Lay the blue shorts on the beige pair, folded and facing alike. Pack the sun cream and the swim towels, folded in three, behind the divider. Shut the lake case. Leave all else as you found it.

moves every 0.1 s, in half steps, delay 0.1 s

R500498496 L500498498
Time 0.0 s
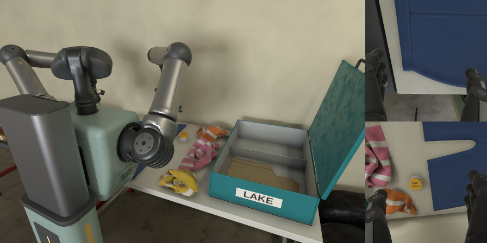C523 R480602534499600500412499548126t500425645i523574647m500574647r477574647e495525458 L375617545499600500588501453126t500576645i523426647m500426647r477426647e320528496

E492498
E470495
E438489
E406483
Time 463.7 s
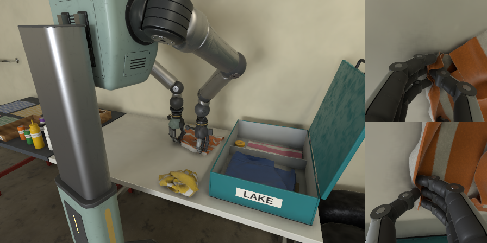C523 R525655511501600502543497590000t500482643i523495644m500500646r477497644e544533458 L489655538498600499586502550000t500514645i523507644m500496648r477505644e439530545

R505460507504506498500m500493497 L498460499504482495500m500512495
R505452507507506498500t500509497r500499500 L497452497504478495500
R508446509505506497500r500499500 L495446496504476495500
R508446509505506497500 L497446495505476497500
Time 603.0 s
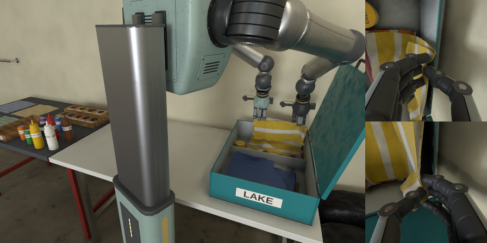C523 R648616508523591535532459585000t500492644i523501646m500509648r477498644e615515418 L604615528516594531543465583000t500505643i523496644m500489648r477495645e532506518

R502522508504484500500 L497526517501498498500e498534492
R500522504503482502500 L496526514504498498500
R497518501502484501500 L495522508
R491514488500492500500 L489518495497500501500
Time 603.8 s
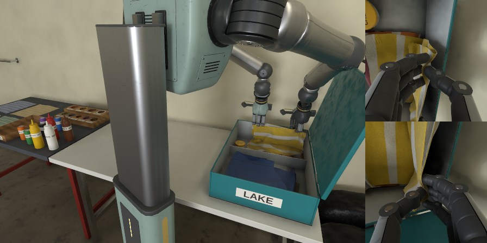C523 R646624505516591539520459589000t500492644i523502646m500509648r477498644e615519416 L602624527515594530542466584000t500505643i523496644m500489648r477495645e531514516

R486518473492506502500 L480522478493500503500
R487520475491506504500 L481524481492500505500
R487522475489508503500 L484524481492500505500
R487522475489508503500 L484524481492500505500
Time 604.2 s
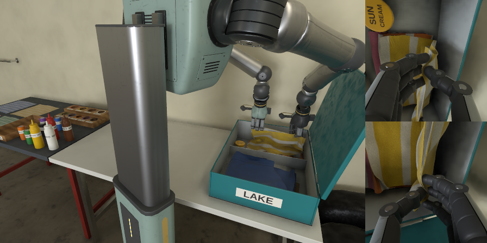C523 R644629499516593532525465590000t500492644i523502646m500509648r477498644e615520414 L600628521512596525544472586000t500505643i523496644m500489648r477495645e531516516

R486520473489506503500 L482524479491500504500
R485520474492508502500 L482526479491500504500
R487522475492508502500e491508515 L484526481492502505500
R489522477491508504500 L484526481492502505500
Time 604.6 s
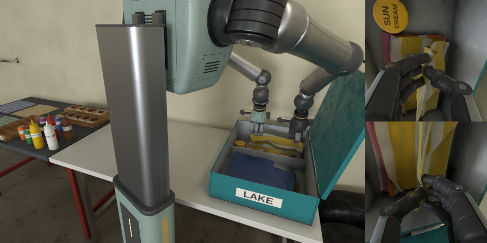C523 R641634494516596525531471591000t500492644i523502646m500509648r477498644e614523415 L598633516510598519544479587000t500505643i523496644m500489648r477495645e530520514

R488522478491508504500 L484526481493500503500
R486522477492508502500 L483524482493500503500
R488518478492508502500 L484522483493500503500
R490514482494506501500 L487518487493500503500
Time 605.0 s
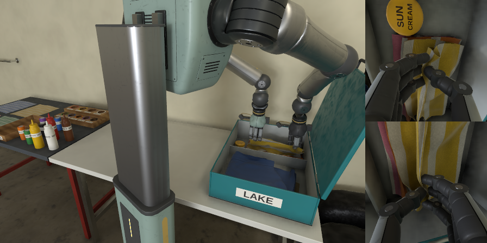C523 R639639489515597518537478590000t500492644i523502646m500509648r477498644e612525417 L595639512507599514546485588000t500505643i523496644m500489648r477495645e530524512

R491510488494504501500 L487514490
R495506492 L490508494497500501500
R497500498
hold
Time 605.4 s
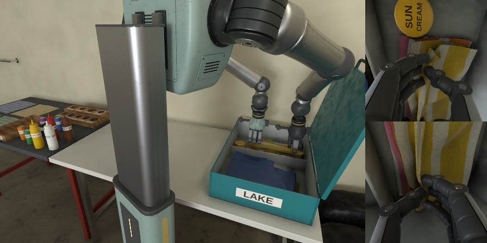C523 R638642487514598515540481590000t500492644i523501646m500509648r477498644e611526418 L594641510506599511546488588000t500505643i523496644m500489648r477495645e530526510

hold
R498498496504502498500 L493500500506500499500
R496498495508502495500 L492500497510500495500
R495500492510502495500 L490500494514500492500
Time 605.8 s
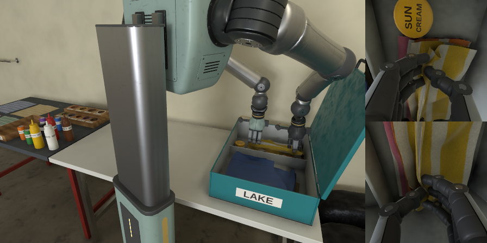C523 R638642487515598516540479589000t500492644i523501646m500509648r477498644e611526417 L594642510507599513546485588000t500505643i523496644m500489648r477495645e530526510

R495500492513502494500 L490500494515500491500
R494500491513502494500 L490502494517500492500
R494500491513504494500 L490502496516500493500
R494500494510504495500 L490502496513500494500
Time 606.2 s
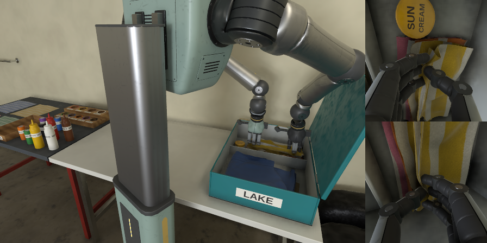C523 R637642485519595524541470586000t500492644i523501646m500509648r477498644e614527410 L593642508513596524545473585000t500505643i523496644m500489648r477495645e530526511

R496500495508502495500 L492502497510500495500
R497498498505500496500 L492500497505500496500
hold
hold
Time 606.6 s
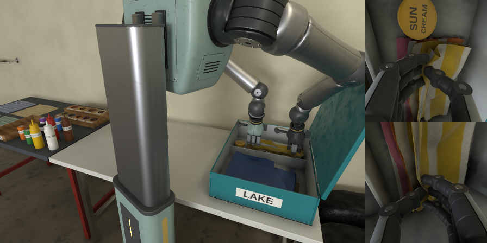C523 R636643485522593529541464584000t500492644i523501646m500509648r477498644e615528405 L593642508516594530544466583000t500505643i523496644m500489648r477495645e530527511

hold
R497490493t500509496i500498499m500492497r500502501 L494492499t500495497i500498500m500508497r500501499
R495484490t500497499i500510501m500502499r500513503 L493486493t500506501i500489502m500498499r500491501
R496482488497500501500t500484500i500517500m500513499r500525503 L492484490499500502500t500520502i500483502m500487499r500481501
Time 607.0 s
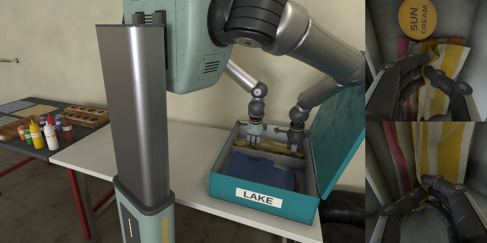C523 R636642484522593529541464584000t500492644i523502646m500509648r477499644e615528404 L592641507516594530544466583000t500505643i523495644m500489648r477494645e530526511

R495482490t500479500i500520500m500517499 L490484489t500523502i500483502m500486499r500481501
R493482493t500481501i500516500m500516500r500515500 L492484490497500501500t500520502i500484501m500485500r500484501
R493482493497500501500i500513501m500510500r500511500 L493482493496500502500t500511500
R493480496496500502500t500495500e505484508 L494480494496500502500r500496500
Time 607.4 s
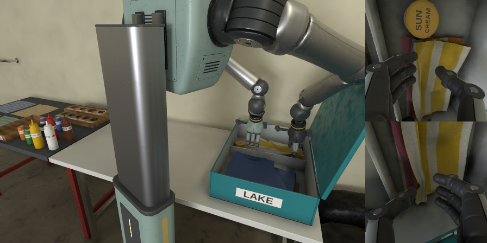C523 R635639482522594527541466584034t500474645i523522646m500525647r477522647e617526402 L591638505515595529544468584034t500526645i523476647m500475647r477475647e530524513

R495478497 L496480495497500501500
R495478497497500501500i500502500 L494482494496498502500
R495480497497500501500 L493482496496498502500
R495480497496500502500 L494480494496500502500
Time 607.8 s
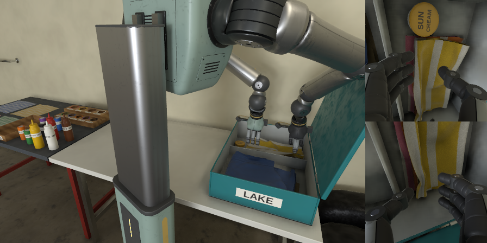C523 R635634481521594525542468585040t500471645i523528647m500528647r477528647e618522402 L591634504513596526544471585040t500529645i523472647m500472647r477472647e530522515

R496480495 L495480497496500502500
R496480495497498501500 L495480497496500500500
R496480495497498501500 L494480494496500500500
R493480496496500502500 L494480494496500502500
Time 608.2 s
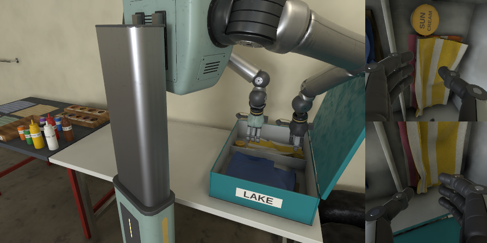C523 R634631480519595523542470586040t500471645i523528647m500528647r477528647e619520401 L590630503512596523544474586040t500529645i523472647m500472647r477472647e529519517

R493482496 L493482496
R497488498
R498494499498500499500 L498496499
L498498499
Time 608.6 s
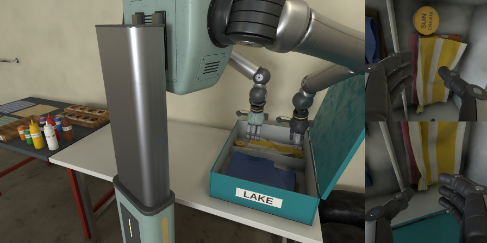C523 R634628479518596522542472586040t500471645i523528647m500528647r477528647e619518400 L589628502511597522545475586040t500529645i523472647m500472647r477472647e529518518

hold
hold
hold
R494496501 L494498501
hold
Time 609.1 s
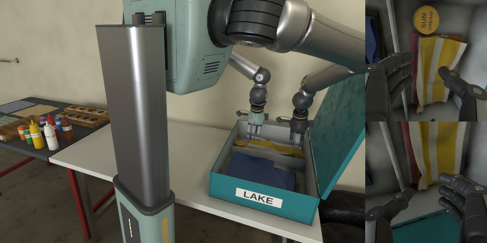C523 R634628479519596521542472586040t500471645i523528647m500528647r477528647e619518401 L590628502511597522545475586040t500529645i523472647m500472647r477472647e529518518

hold
R497498501
R497498501 L497498501
hold
R500500504t500503500i500496500m500496500r500496500 L494494501
R503502514499498502500t500507500i500493500m500493500r500493500 L493486500
